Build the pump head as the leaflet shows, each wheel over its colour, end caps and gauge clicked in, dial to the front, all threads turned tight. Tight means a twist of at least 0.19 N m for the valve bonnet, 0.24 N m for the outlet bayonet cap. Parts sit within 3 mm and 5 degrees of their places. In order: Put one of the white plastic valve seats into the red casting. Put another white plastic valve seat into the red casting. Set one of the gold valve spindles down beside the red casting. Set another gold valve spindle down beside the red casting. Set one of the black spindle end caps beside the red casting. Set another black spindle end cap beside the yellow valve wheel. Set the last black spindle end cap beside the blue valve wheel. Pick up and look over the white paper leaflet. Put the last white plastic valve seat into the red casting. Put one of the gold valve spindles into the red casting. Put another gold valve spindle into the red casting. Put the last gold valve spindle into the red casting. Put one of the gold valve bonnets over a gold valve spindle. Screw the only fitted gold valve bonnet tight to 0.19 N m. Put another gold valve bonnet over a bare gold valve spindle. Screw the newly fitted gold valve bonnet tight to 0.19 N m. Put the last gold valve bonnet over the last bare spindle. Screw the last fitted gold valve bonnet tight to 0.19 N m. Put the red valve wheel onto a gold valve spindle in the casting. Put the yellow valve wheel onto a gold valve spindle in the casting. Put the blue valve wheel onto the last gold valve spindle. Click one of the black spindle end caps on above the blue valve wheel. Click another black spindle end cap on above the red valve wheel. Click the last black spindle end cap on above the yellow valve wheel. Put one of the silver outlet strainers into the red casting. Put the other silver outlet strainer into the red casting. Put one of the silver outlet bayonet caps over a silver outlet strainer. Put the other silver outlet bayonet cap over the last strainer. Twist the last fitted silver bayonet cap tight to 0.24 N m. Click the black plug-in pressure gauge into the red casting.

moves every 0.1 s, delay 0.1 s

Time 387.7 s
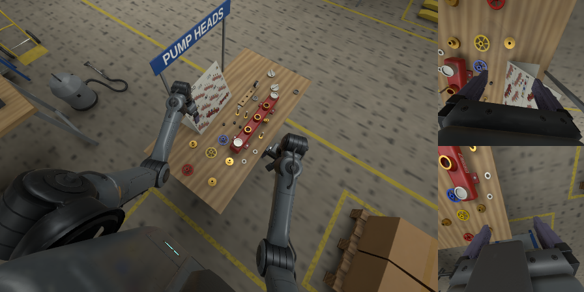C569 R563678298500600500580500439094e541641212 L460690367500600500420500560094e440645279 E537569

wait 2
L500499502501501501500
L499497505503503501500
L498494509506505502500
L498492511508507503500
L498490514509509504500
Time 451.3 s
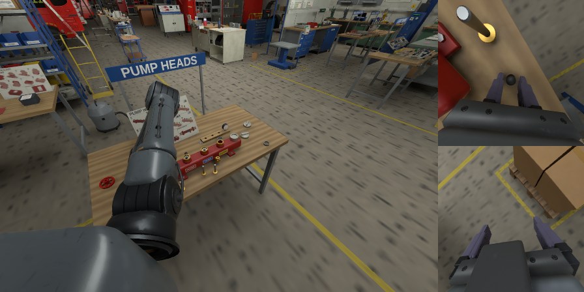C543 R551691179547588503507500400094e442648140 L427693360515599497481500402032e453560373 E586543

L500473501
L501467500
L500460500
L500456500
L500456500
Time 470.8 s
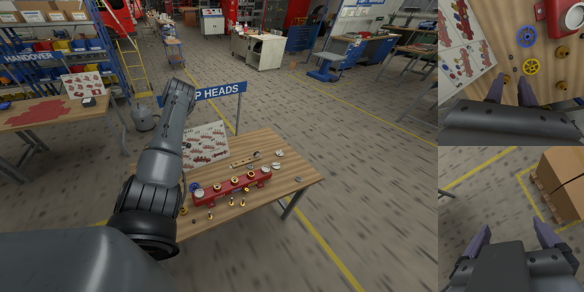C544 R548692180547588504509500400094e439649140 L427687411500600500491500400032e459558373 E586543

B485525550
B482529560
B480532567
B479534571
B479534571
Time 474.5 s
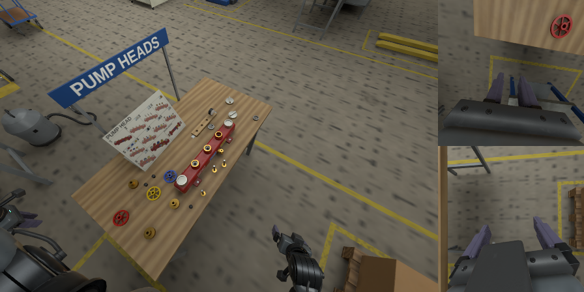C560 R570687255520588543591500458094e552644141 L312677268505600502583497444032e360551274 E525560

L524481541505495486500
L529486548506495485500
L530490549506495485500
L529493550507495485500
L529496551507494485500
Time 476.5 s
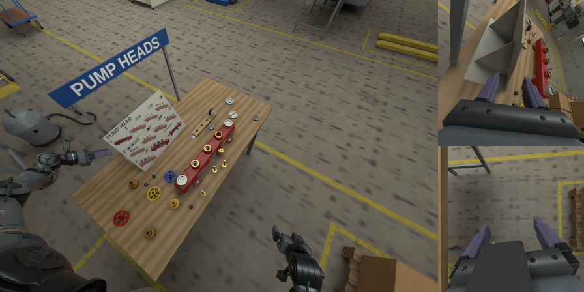C560 R570687255520588543591500458094e552644141 L357682348566554552575450456050e362601269 E525560

L506505505
L511509510
L516512513
L518514514
L517514514
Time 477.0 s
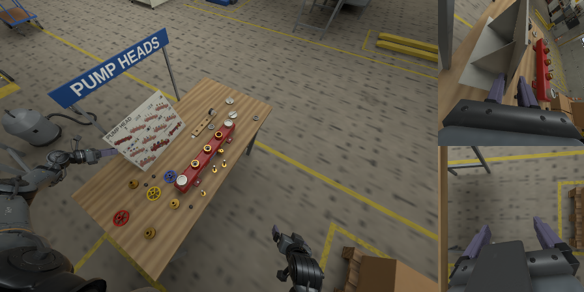C560 R570687255520588543591500458094e552644141 L364687353567554551574450456030e365604272 E525560

L517514514
L515513513
L513511510
L507506506
hold
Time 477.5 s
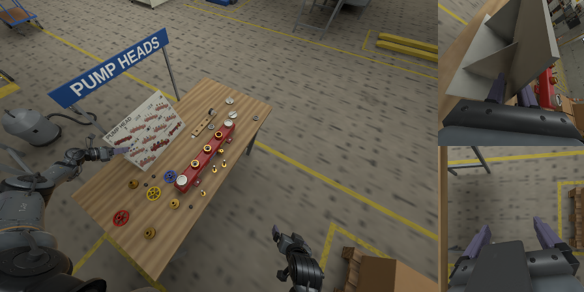C560 R570687255520588543591500458094e552644141 L371693359567554551575450456030e370609275 E525560

hold
hold
L500500500500500500470
hold
hold
hold
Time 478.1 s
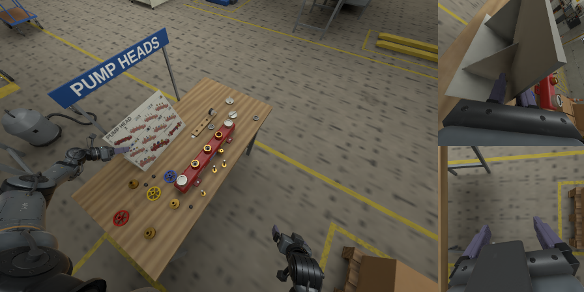C560 R570687255520588543591500458094e552644141 L371693359567554551575450456012e370609275 E525560

hold
hold
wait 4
L500499500
L500494500
L499488500
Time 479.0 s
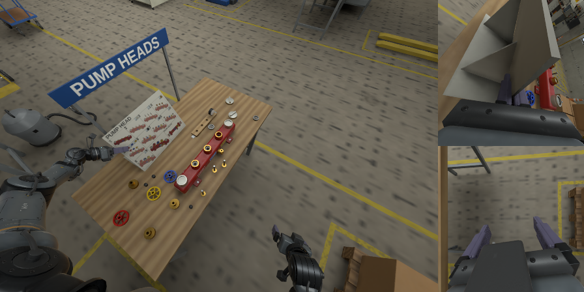C560 R570687255520588543591500458094e552644141 L371692359567554552575450456007e368607275 E525560

L499483501
L500481501
L501481501
L501484500
L501490500
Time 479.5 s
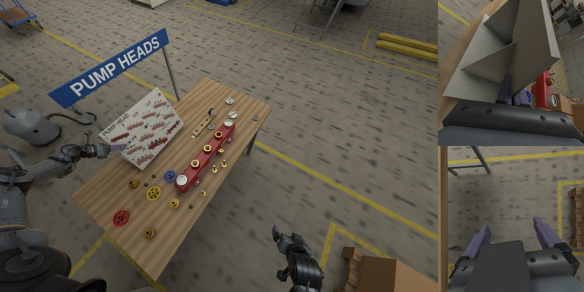C560 R570687255520588543591500458094e552644141 L370684359566556551575450457007e363594276 E525560

L501496500502500498500
hold
L501499500502500499500
L502498501
L507497502
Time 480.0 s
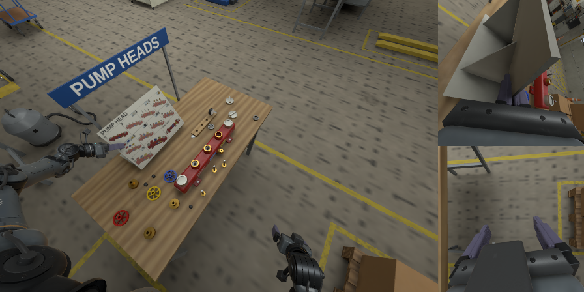C560 R570687255520588543591500458094e552644141 L371683359566555551575450456007e362594276 E525560

L514497502
L521496502502499499500
L525495503502497499500
L526495503502494498500
L525496503502491498500
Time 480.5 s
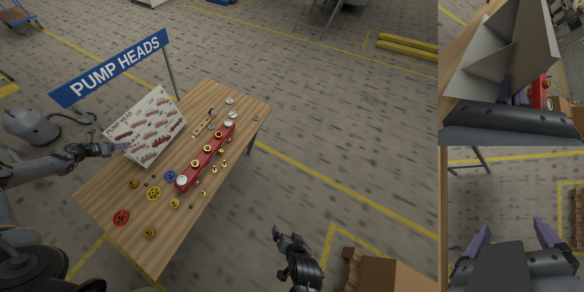C560 R570687255520588543591500458094e552644141 L380682360564555554577451459007e359584275 E525560

L524496503501489498500
L523496504501489499500
L521496504502489499500
L520496504502489498500
L518497503501489498500
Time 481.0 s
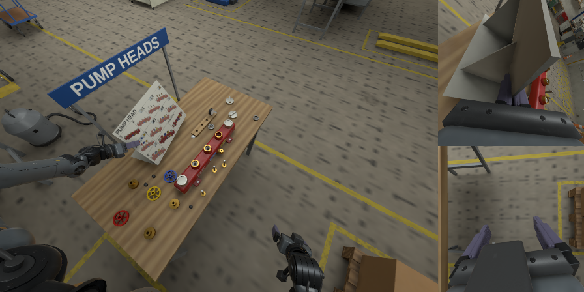C560 R570687255520588543591500458094e552644141 L393681362550554568584450478007e357579273 E525560

L517497503501489499500
L516497503502489499500
L516497504502489499500
L515497504502489499500
L515497503502489499500
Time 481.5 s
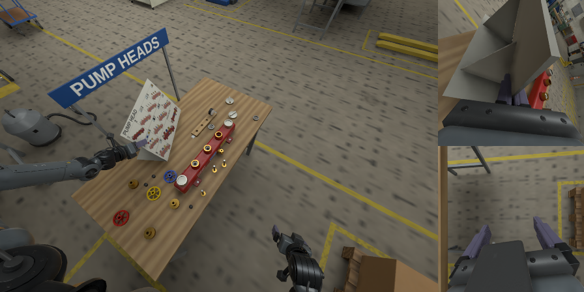C560 R570687255520588543591500458094e552644141 L402680364533554578586450498007e358580274 E525560

L515498503502489500500
L515498503501489500500
L514497503502488499500
L513497503502488500500
L513498502502489500500
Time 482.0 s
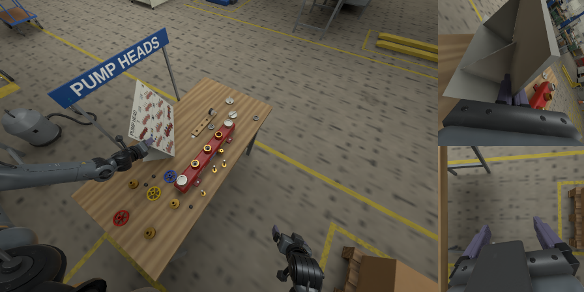C560 R570687255520588543591500458094e552644141 L409679365513553584584450518007e360584277 E525560

L514498503502489499500e510508512
L513498503502489500500e511510512
L514497504502489500500e511513510
L513500502501488500500e512515510
L514498503501488500500
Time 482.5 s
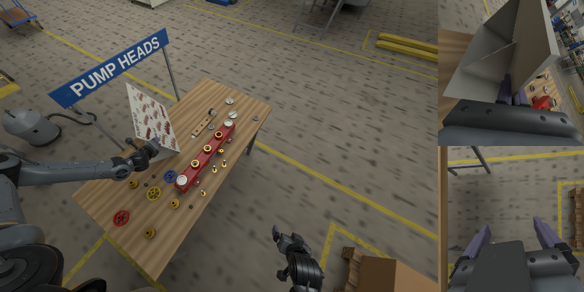C559 R567688258520588543591500458094e548645145 L414680371494553585578449537007e363592288 E525560

L514497504502489500500
L514498504502489500500
L514499503501488501500
L514499504501488501500
L515499504502489500500
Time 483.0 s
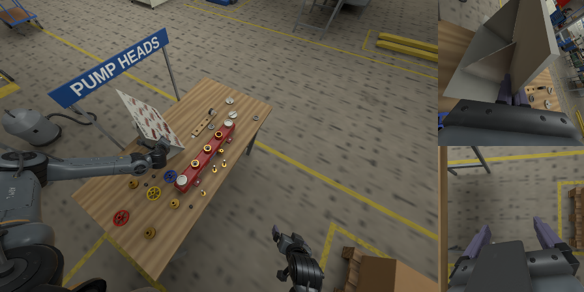C560 R570687255520588543591500458094e552644141 L424678368473553581566450555007e375599288 E525560

L515498504502489500500
L516498505501488501500
L516499505501488502500
L518499505502489501500
L518498506502489501500
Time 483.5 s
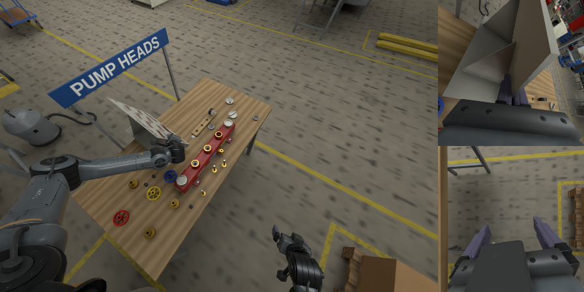C560 R570687255520588543591500458094e552644141 L433678369454552572551450569007e388612291 E525560

L519499506501488501500
L521499506501488501500
L522501506501489501500
L522503506501491501500
L520510504501494502500
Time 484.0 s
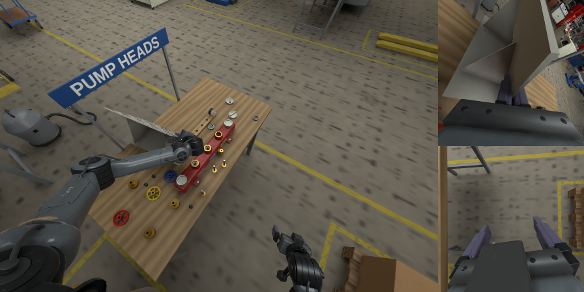C560 R570687255520588543591500458094e552644141 L444679372438552559534450579007e407621295 E525560

L516515504501496502500
L509517503
L504515502
L500509500
hold
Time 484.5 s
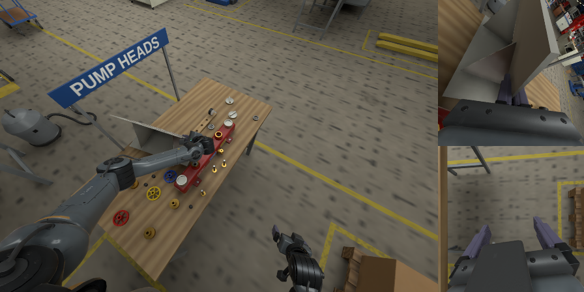C560 R570687255520588543591500458094e552644141 L450687374435552556530449581007e417624296 E525560

hold
hold
hold
L500499500500499502500
L500498501
hold
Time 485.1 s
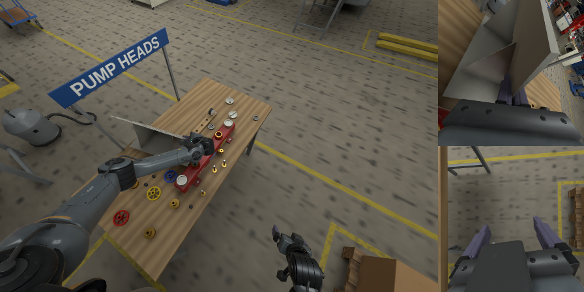C560 R570687255520588543591500458094e552644141 L450687374435552555529450582007e417624296 E525560

hold
L500499500501500502500
hold
L500500500
L500504500501499502500
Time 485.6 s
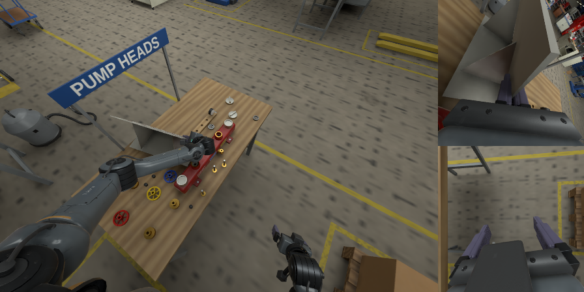C560 R570687255520588543591500458094e552644141 L450687374435551555529450581007e417624296 E525560

L500509498500498502500
L502509497500498502500
L503507496500497502500
L503503496501496502500
L502500495501495501500
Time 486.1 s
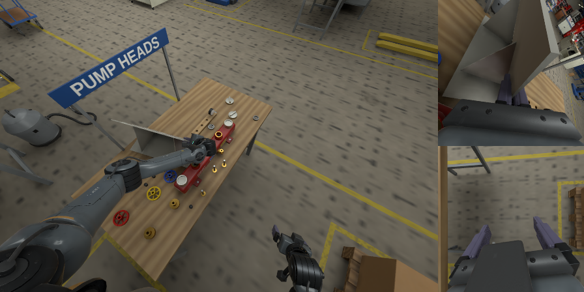C560 R570687255520588543591500458094e552644141 L451692372432551552526451583007e423626295 E525560

L502499496501495501500
L502499496501495502500
L506499497501497502500
L510499498
L511499498500499502500
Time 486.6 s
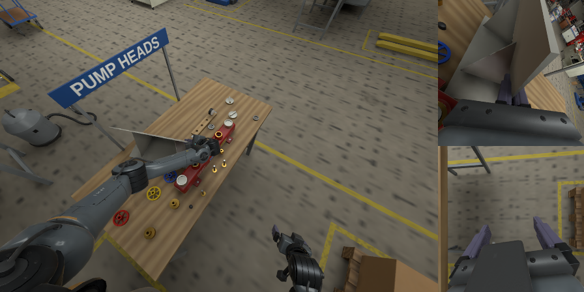C560 R570687255520588543591500458094e552644141 L453692370428551547519450584007e428627295 E525560

L512499498500498502500
L513499499500497501500
L513499499500496501500
L513499499501496502500
L513499500501496502500
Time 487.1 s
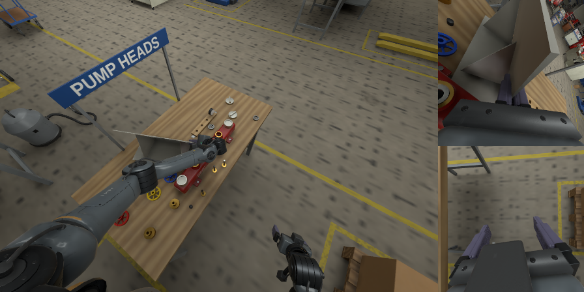C560 R570687255520588543591500458094e552644141 L460692369425551542514451586007e438627295 E525560

L513499500500496501500
L512498501500497501500
L510498501501498502500
L506499500
L503499500500499501500
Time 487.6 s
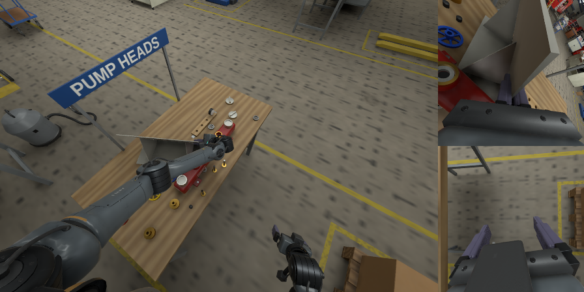C560 R570687255520588543591500458094e552644141 L466692369423551538509450586007e448625294 E525560

hold
L499499500500500502500
hold
L499499500
L495499500500501502500
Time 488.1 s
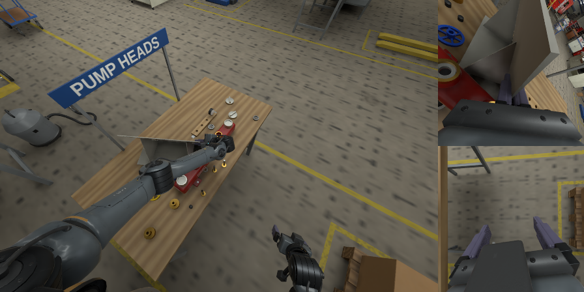C560 R570687255520588543591500458094e552644141 L467692369423552537508450586007e449625294 E525560

L490499500500503502500
L483499500500504502500
L479499500500505502500
L477499501500506502500
L478499502500506502500
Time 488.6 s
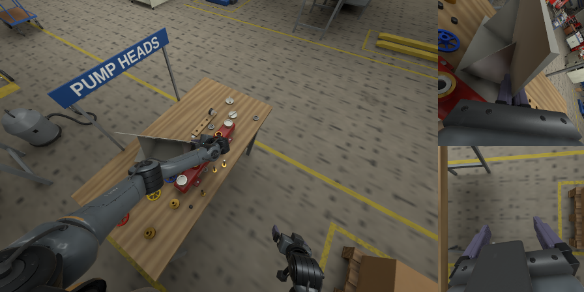C560 R570687255520588543591500458094e552644141 L459692370426552543515451586007e433627295 E525560

L481499503501504502500
L485499504501503502500
L490499505500505502500
L495498506500506502500
L496494506501504502500
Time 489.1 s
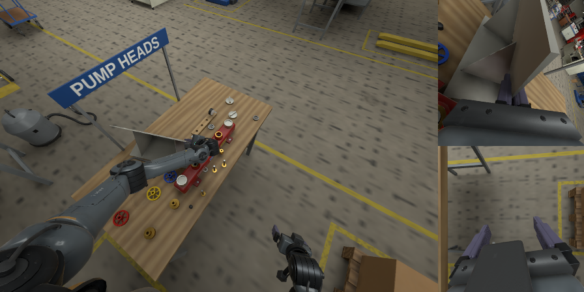C560 R570687255520588543591500458094e552644141 L451692372431552550524451584007e423626295 E525560

L496490505501502502500
L497484503
L497480501500501502500
L495478500500504502500
L490480499501507501500
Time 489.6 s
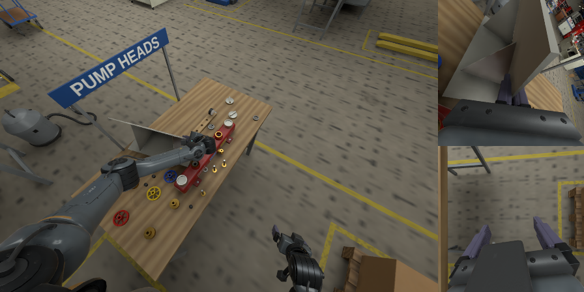C560 R570687255520588543591500458094e552644141 L449684373433551553528451583007e415623296 E525560

L483484497501509501500
L479489495500510502500
L477495494500511502500
L478498495501512502500
L479499495501512502500
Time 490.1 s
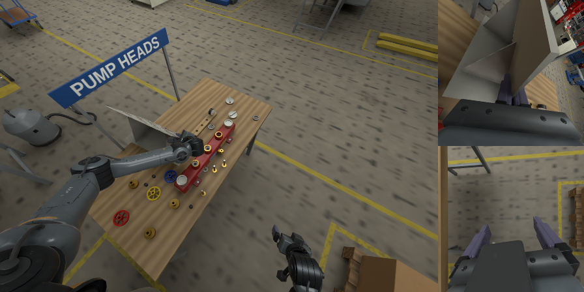C560 R570687255520588543591500458094e552644141 L440679371445552566543450575007e394616293 E525560

L480498496501511502500
L481498497501511502500
L482498497501512502500
L482498497501512502500
L482499497501511502500
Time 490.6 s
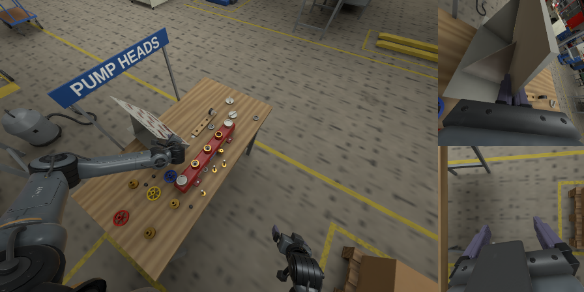C560 R570687255520588543591500458094e552644141 L430678368463552577560451562007e379602291 E525560

L483499498501511502500
L484498498501512502500e483478493
L484498498501512502500
L484499498502511502500
L486498499502511501500
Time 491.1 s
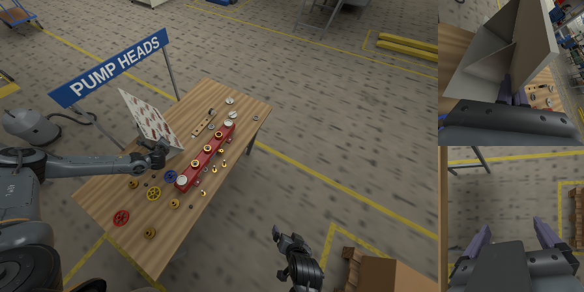C560 R570687255520588543591500458094e552644141 L421679366482552583574451547007e370591287 E525560

L485498498501512501500
L484498498501512501500
L484499498502512501500
L485499498502512501500
L485499498502511501500
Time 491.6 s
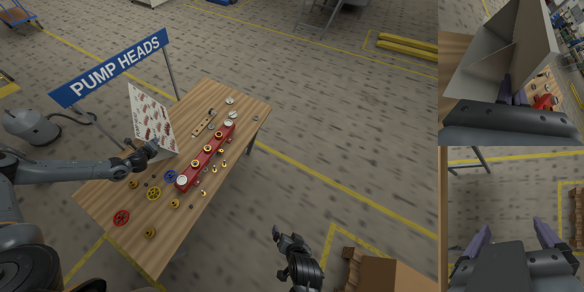C560 R570687255520588543591500458094e552644141 L413678365503553585583451527007e362584280 E525560

L485499498502511501500
L485500498501511501500
L484500498501512501500
L483499498502512501500
L483499498502511501500
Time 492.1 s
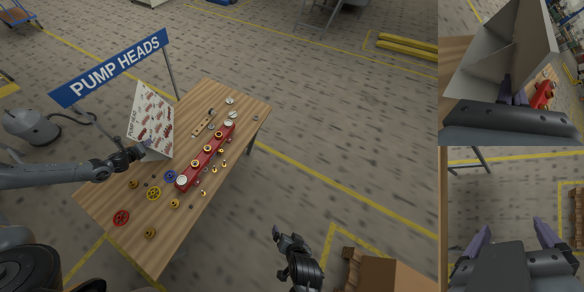C560 R570687255520588543591500458094e552644141 L404679363524553581587451507007e358579274 E525560

L483500498502511501500
L483500498502511500500
L482500498502511500500
L481500499502512500500
L481500499503512500500
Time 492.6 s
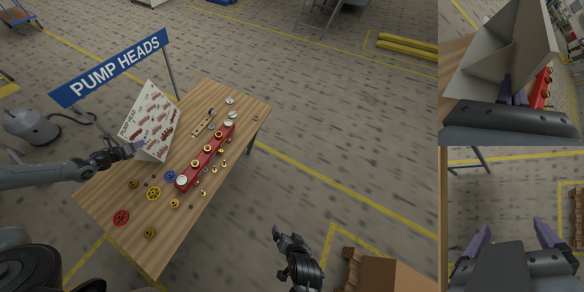C560 R570687255520588543591500458094e552644141 L395680361542553573586452486007e357578273 E525560

L480500498503511500500
L478501497502511500500
L476501498501511499500
L474501499501511499500
L475503499502510500500
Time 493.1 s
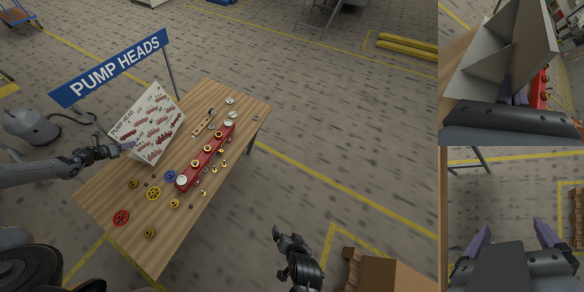C560 R570687255520588543591500458094e552644141 L383680360559553561580451465007e359583275 E525560

L475506498502508500500
L480512499502505500500
L485516500
L491515500
L495512499
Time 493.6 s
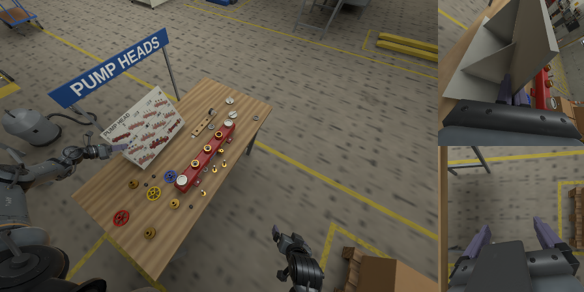C560 R570687255520588543591500458094e552644141 L372687359565553554576451456007e367602277 E525560

L498509501
L500507501
L500506500501500499500
L500504500
L500502500501501499500
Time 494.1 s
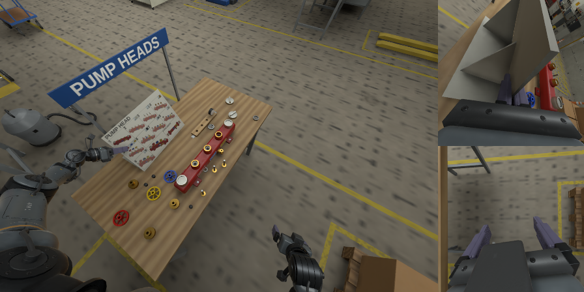C560 R570687255520588543591500458094e552644141 L371692359565552555576451456007e371611275 E525560

hold
hold
hold
L501501500499500500533
L501502500
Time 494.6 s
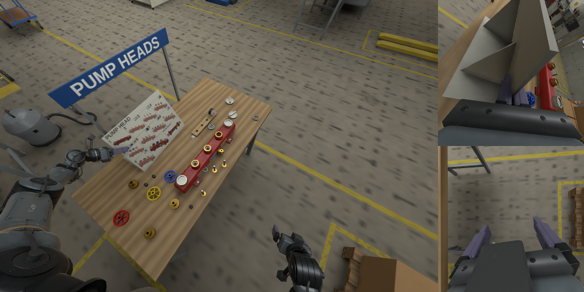C560 R570687255520588543591500458094e552644141 L371692359566552554575451456007e372612275 E525560

hold
L500500499500501501500
L495496496
L489491492
L486488489
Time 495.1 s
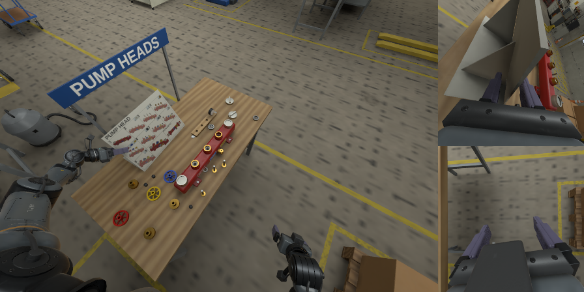C560 R570687255520588543591500458094e552644141 L369691357566553554575451456040e370611274 E525560

L484485487
L483484486
L483485486
L486488489
L490491492
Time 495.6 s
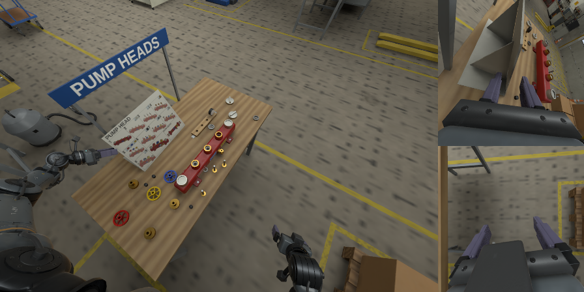C560 R570687255520588543591500458094e552644141 L360683350566553554575451456040e364604270 E525560

L495495495
hold
hold
hold
hold
L499492496
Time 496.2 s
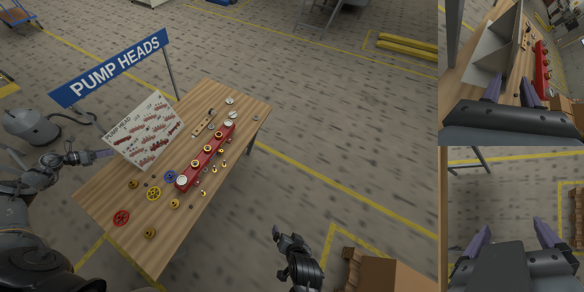C560 R570687255520588543591500458094e552644141 L358682349566553554575451456040e363603270 E525560

L499482491
L501472487
L506467484
L510464481
L514462481e491441489
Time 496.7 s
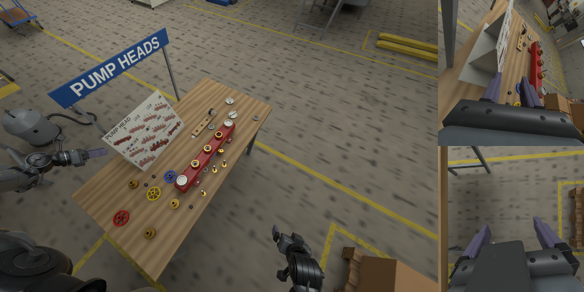C560 R570687255520588543591500458094e552644141 L361667342565553554576451456040e354574268 E525560

L517461482e496446491
L519464483e501451492
L518473485e503463494
L514481488
L509490493
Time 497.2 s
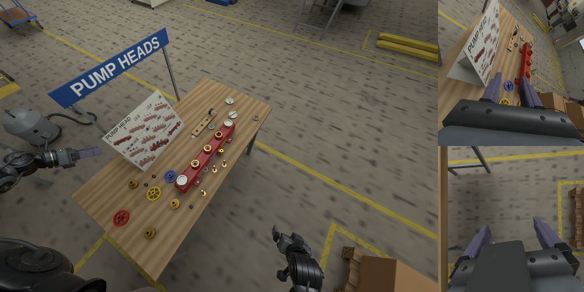C560 R570687255520588543591500458094e552643141 L369650333566553554575451456040e355550264 E525560

hold
hold
hold
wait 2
L500501500
hold
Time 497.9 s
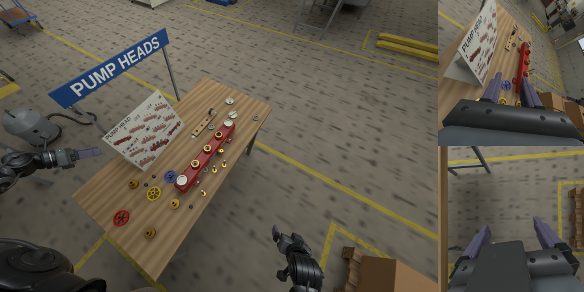C559 R567688258520588543591500458094e548645145 L367651337566553553575451455040e352551269 E525560

hold
hold
B501498498
B506492490
B513482479
B520472468
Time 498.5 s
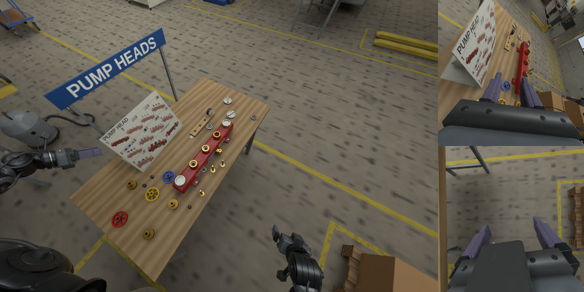C560 R570687252521588542589500455094e549643139 L373649336568553551574451453040e356550268 E525560

B525463458
B529456450
B533451444
B535448441
B535447440
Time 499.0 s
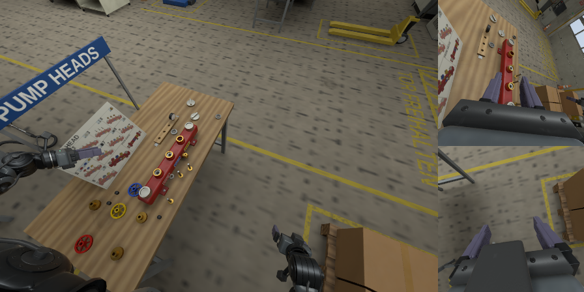C559 R581686252522588542589500454094e557643139 L385649339569553550573451452040e366549272 E525560

B534448440
B533451443
B530455449
B526462457
B520470465
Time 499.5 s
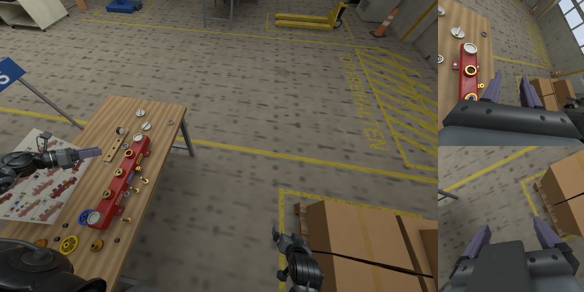C559 R579685253521588542589500455094e555642140 L382648339568553551573451453040e364548271 E525560

B513479476
B505489487
hold
hold
hold
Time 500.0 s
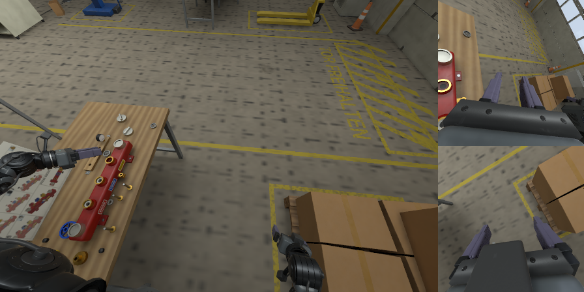C560 R566691253519588543591500459094e548648139 L366654330566553554575451456040e351554262 E525560

hold
hold
hold
hold
R500503500e500503500 L500503500e500503500
